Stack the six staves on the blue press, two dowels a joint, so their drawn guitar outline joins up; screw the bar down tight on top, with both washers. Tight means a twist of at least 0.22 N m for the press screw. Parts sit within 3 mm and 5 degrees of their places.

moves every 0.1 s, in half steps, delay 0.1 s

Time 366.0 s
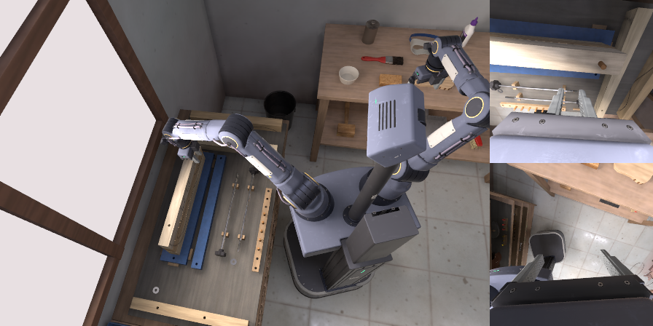C563 R652782464500600500598500520110e653709387 L422822418520598496519500598029e473730394

L560532411
L561532413
L560534411
L559534413
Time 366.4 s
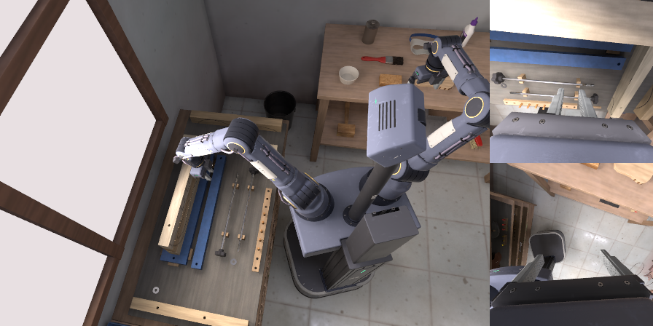C563 R652782464500600500598500520110e653709388 L434830400521598496519500598029e478722385

L560534411
L561532413
L561532413
L559534413
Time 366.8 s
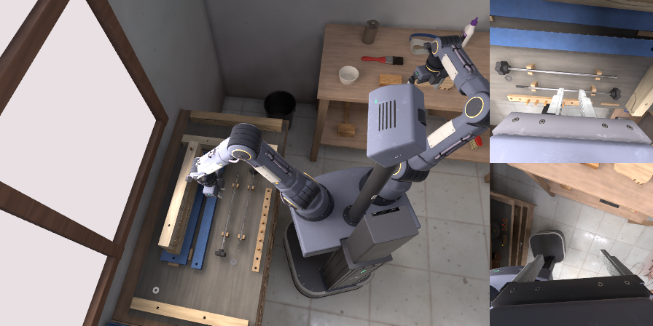C563 R652782464500600500598500520110e653709388 L447837382521598496519500598029e481718377

L560534411
L561534413
L561534413
L560536411
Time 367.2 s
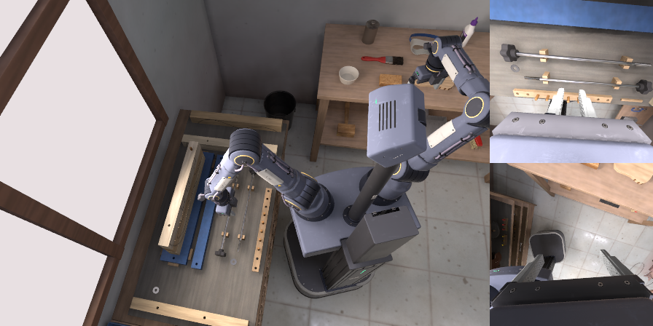C563 R652782464500600500598500520110e653709388 L459845364521598496519500598029e481717372

L559534413
L559534413500500500500
L557534414
L557534416
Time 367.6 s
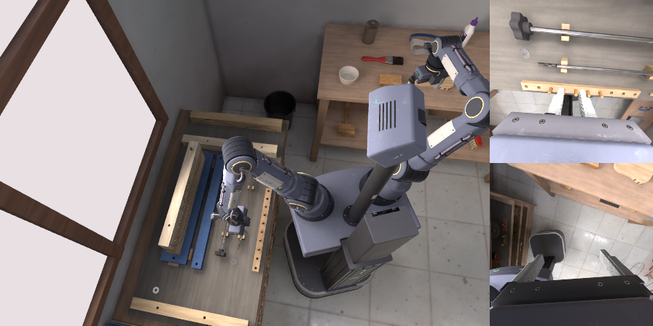C563 R652782464500600500598500520110e653709388 L471852346521598496519500598029e477720367

L554530422
L542522441
L527514460
L513506481
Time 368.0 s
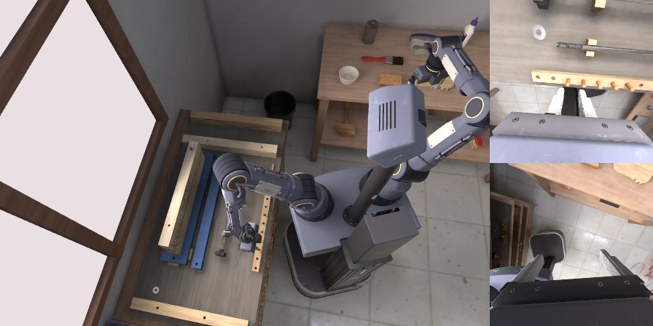C563 R652782464500600500598500520110e653709388 L481858332521598496519500598029e470725356

L505502493
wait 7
L500500500
hold
hold
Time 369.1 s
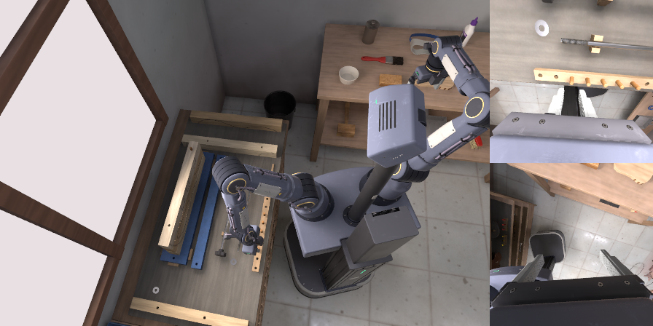C563 R652782464500600500598500520110e653709388 L482859330521598496519500598029e470726354

L500512500
L500524500
L500538500
L500544500
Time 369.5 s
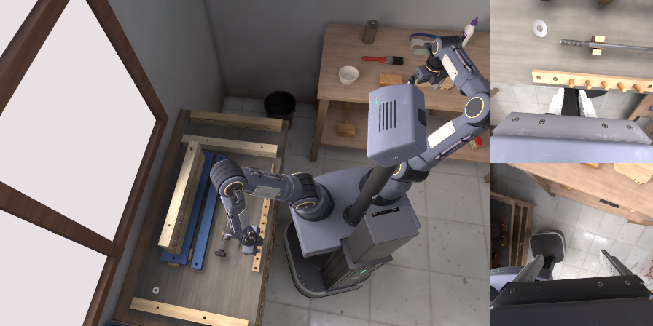C563 R652782464500600500598500520110e653709388 L482862330521598496519500598029e468728353

L502540500
L502530500
L500516500
L500504500
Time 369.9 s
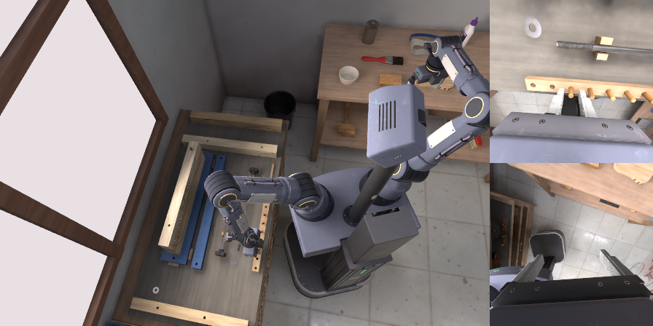C563 R652782464500600500598500520110e653709388 L482870330521598496519500598029e462736347

hold
L502498500500500500472
hold
hold
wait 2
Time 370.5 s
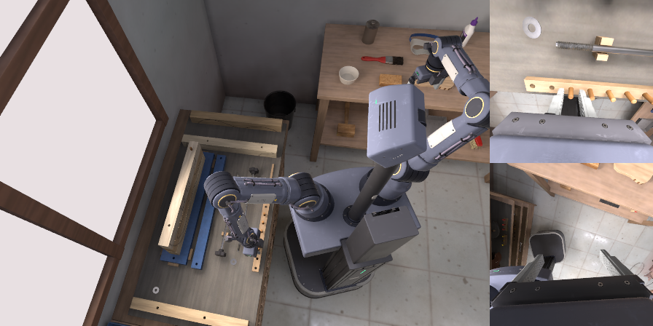C563 R652782464500600500598500520110e653709388 L482870331521598496519500598029e462736347

hold
hold
hold
L500496500
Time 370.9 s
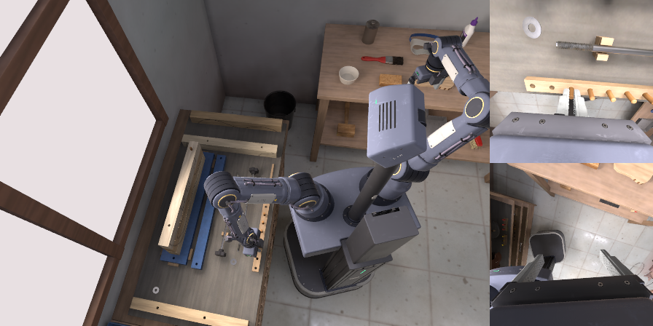C563 R652782464500600500598500520110e653709388 L482870330521598496519500598009e462736347

L500482498
L500468498
L502458500
L502460500
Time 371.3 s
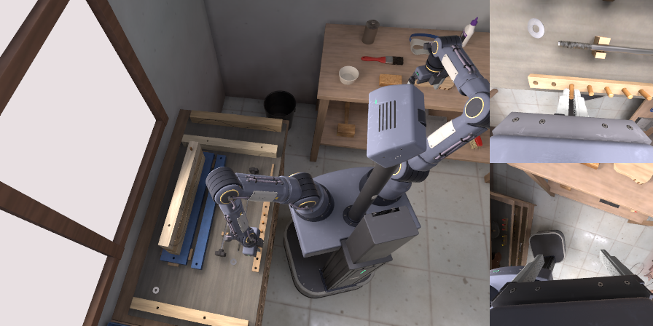C563 R652782464500600500598500520110e653709388 L482866330521598496519500598009e464733349

L502476500
hold
hold
L500500500
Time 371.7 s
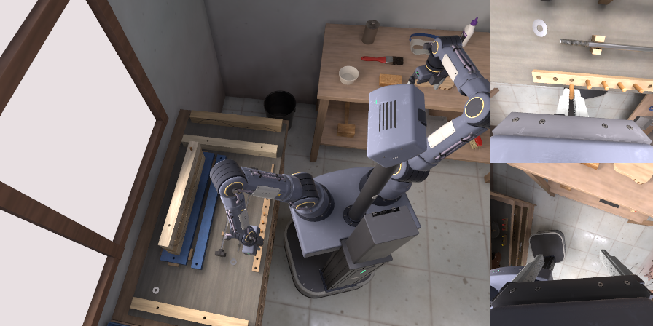C563 R652782464500600500598500520110e653709388 L482861330521598496519500598009e468728352

L500496500
L500484500
L498468500
L480450504
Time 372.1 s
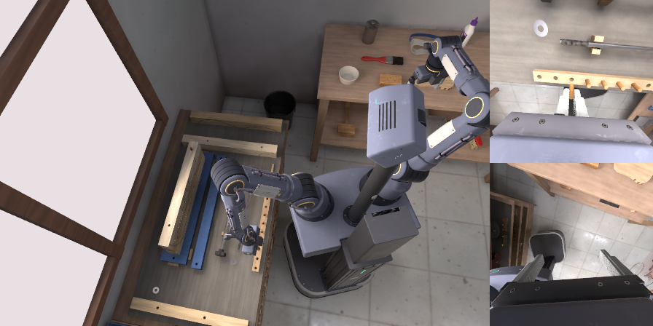C563 R652782464500600500598500520110e653709388 L482859330521598496519500598009e469727353

L459438508
L433440511
L413448515
L403454517
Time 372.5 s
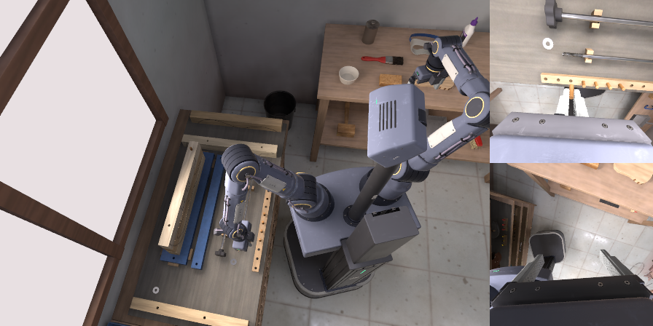C563 R652782464500600500598500520110e653709388 L471847332521598496519500598009e477719360

L402456519
L404454519
L402454519
L403456517
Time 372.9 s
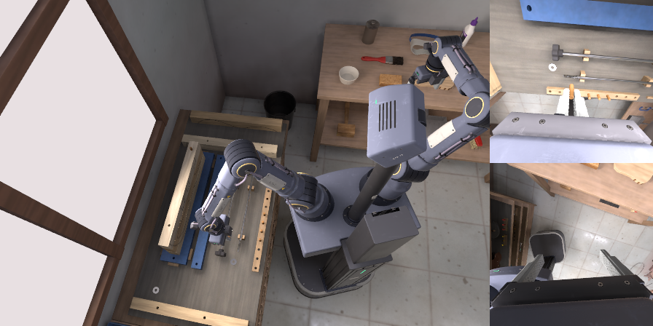C563 R652782464500600500598500520110e653709388 L451838336521598496519500598009e479718363

L399454517
L402454519
L404454519
L404454519
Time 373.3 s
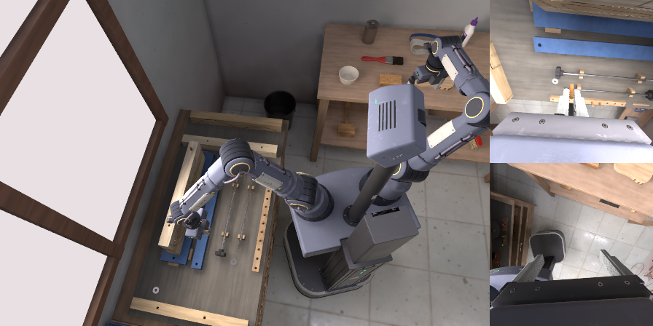C563 R652782464500600500598500520110e653709388 L430828340521598496519500598009e475721366

L406456518
L402460519
L398466518500500502500
L399478517
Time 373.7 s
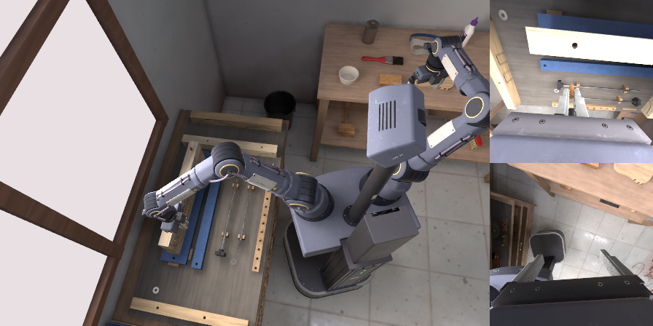C563 R652782464500600500598500520110e653709388 L409819345521598496519500598009e467728368

L405490516
L429498512
L454502507
L482500501
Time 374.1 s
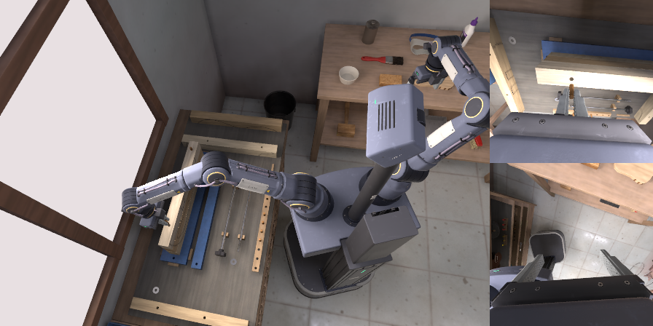C563 R652782464500600500598500520110e653709388 L392817348521598496519500598009e455742368

hold
L502498500
L502498500
hold
hold
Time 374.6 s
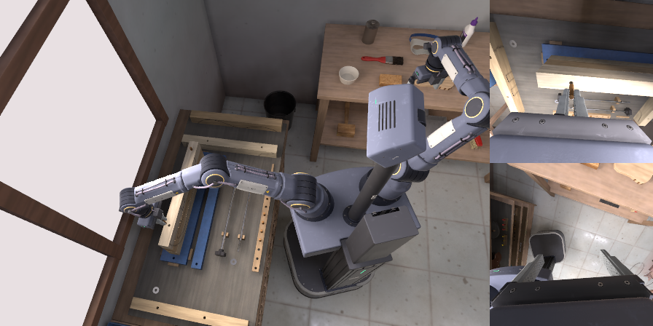C563 R652782464500600500598500520110e653709388 L390817348520598496519500598009e453745368

hold
hold
hold
L504496497
hold
hold
L502498500
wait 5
L508508498
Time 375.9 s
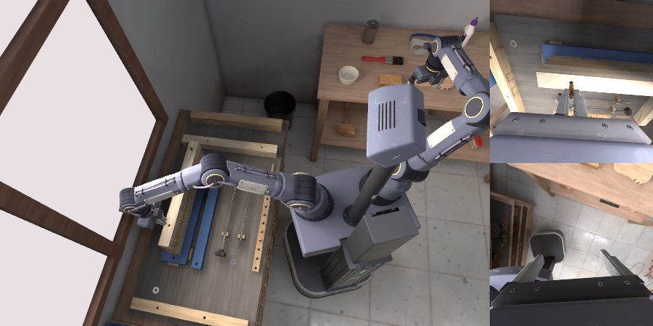C563 R652782464500600500598500520110e653709388 L390817348520598496519500598009e454745368

L514518497
L514522497
L509522496
L504520497
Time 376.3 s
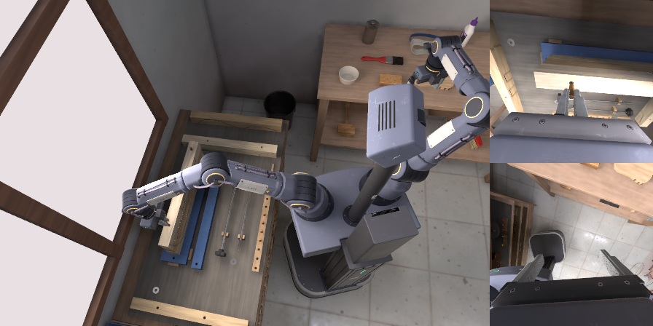C563 R652782464500600500598500520110e653709388 L392820348520598496519500598009e454744368

L504518499
L502510500
hold
hold
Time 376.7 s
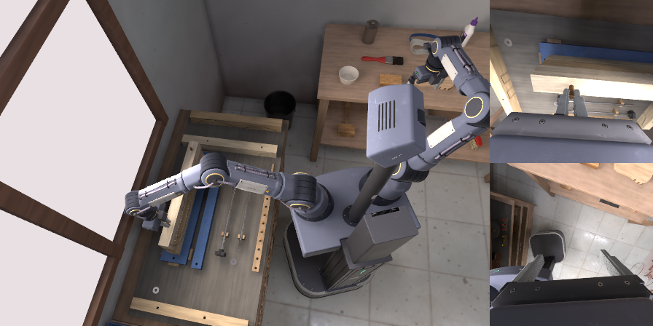C563 R652782464500600500598500520110e653709388 L392824348520598496519500598009e454745368

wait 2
L502504498
L502510500
L504514499
L504514499500500500520
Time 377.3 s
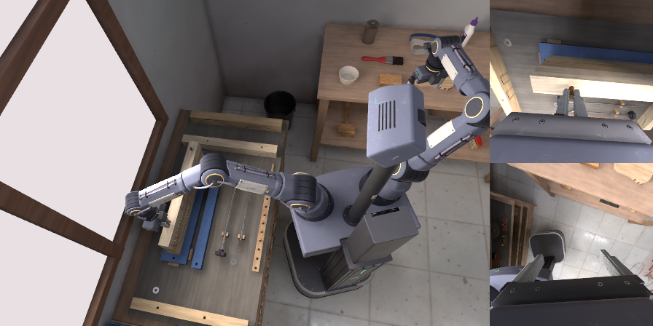C563 R652782464500600500598500520110e653709388 L392826348520598496519500598009e453746368

L502508500
hold
hold
hold
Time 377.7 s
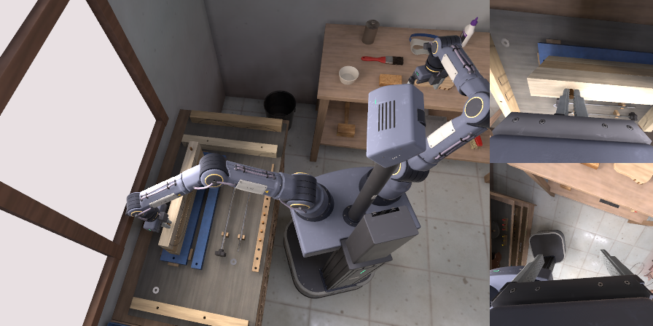C563 R652782464500600500598500520110e653709388 L392828348520598496519500598009e453746368

hold
L502496498
L502482498
L505464493500500500532
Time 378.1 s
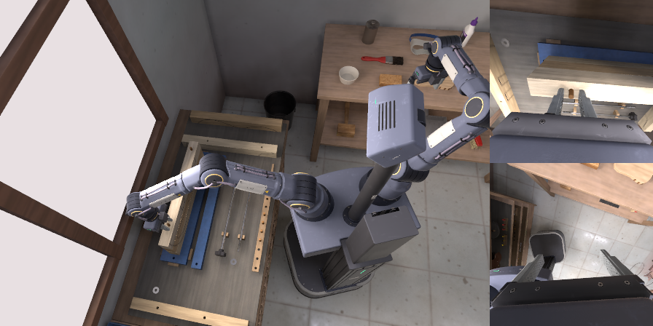C563 R652782464500600500598500520110e653709388 L392828348520598496519500598029e453746368

L510452466e509484492
L518454433
L525476406
L528502393
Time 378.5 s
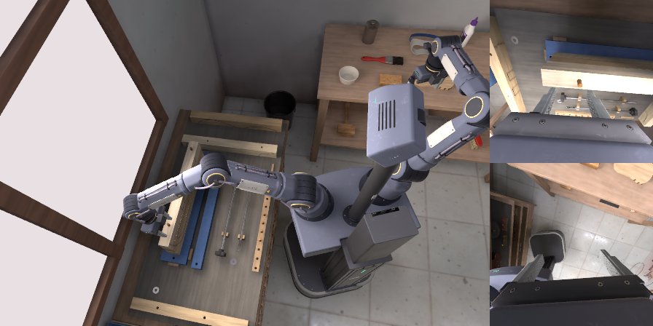C563 R652782464500600500598500520110e653709388 L394819341520598496519500598061e455743366

L527522389
L527534389
L528538393
L528540393
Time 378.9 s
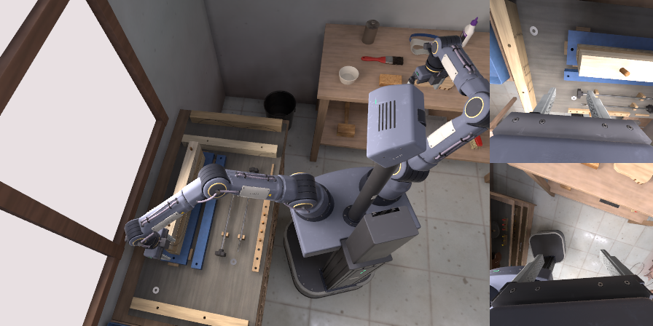C563 R652782464500600500598500520110e653709388 L399823319521598496519500598061e454745357

L526538393
L528540393
L528540391
L528540393
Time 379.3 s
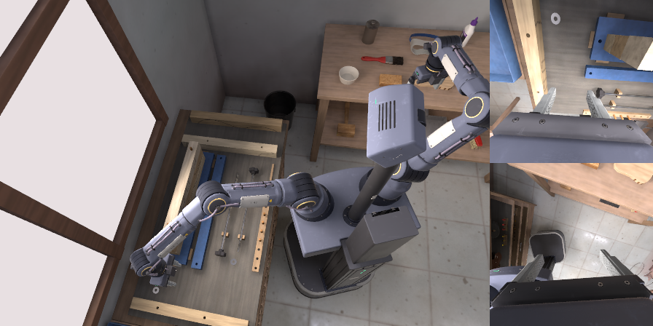C563 R652782464500600500598500520110e653709388 L405832296521598496519500598061e452753344

L528540393
L524536404
L520528425
L513516451
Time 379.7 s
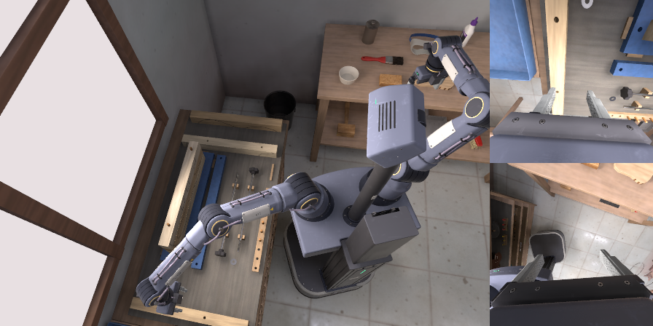C563 R652782464500600500598500520110e653709388 L410840274521598496519500598061e453765329

L506506478
L503500493
hold
hold
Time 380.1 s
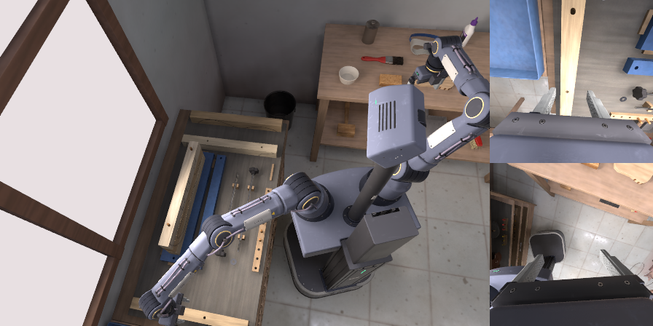C563 R652782464500600500598500520110e653709388 L411842267521598496519500598061e454770324

hold
L502498502
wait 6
L500498502
hold
hold
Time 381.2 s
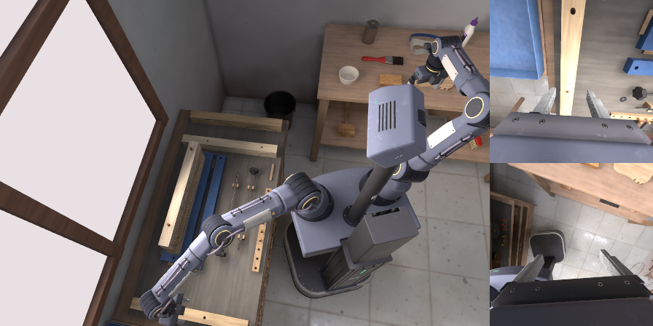C563 R652782464500600500598500520110e653709388 L411842268521598496519500598061e454770324

hold
L498510498502500510500
L495526495503500518500
L495542493505500524500
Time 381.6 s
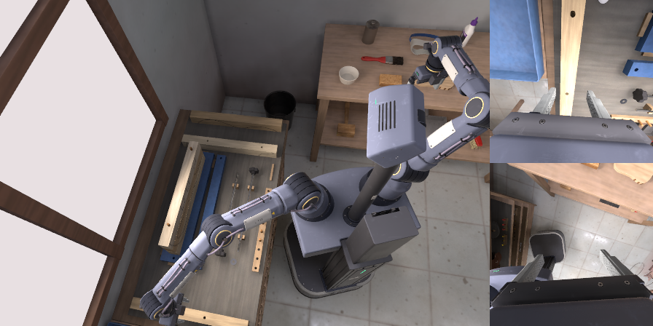C563 R652782464500600500598500520110e653709388 L411844267516599497519500598061e454769324

L493556493505500527500
L495564495504500522500
L497566496502500512500
L500564500
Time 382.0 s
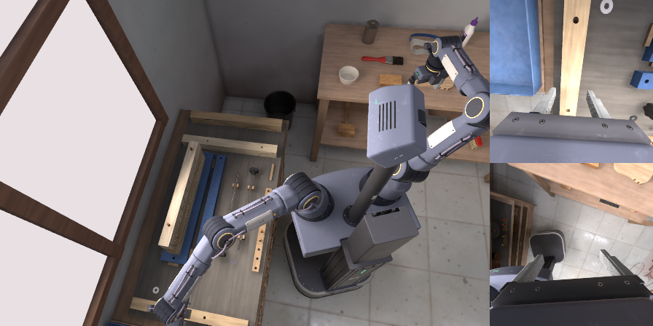C563 R652782464500600500598500520110e653709388 L409857266501600500519499598061e455768322

L502560500
L500546500
L502534500
L502516500
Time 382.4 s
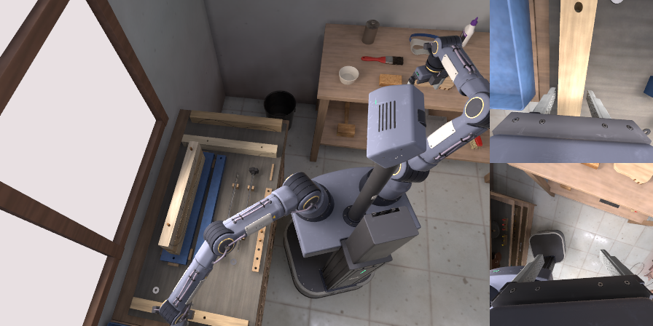C563 R652782464500600500598500520110e653709388 L409868266500600501520499598061e455776320

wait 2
L502498502500500500460
L500498502500500500460
L500498502500500500460
hold
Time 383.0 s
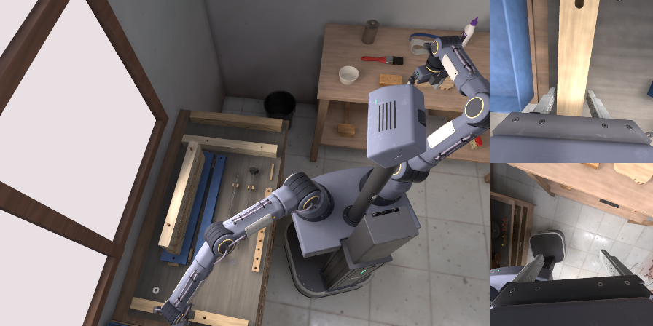C563 R652782464500600500598500520110e653709388 L409870266500600500519500598061e455777320

L502500500500500500460
L502498502500500500460
L502500502500500500490
L502500500500500500490
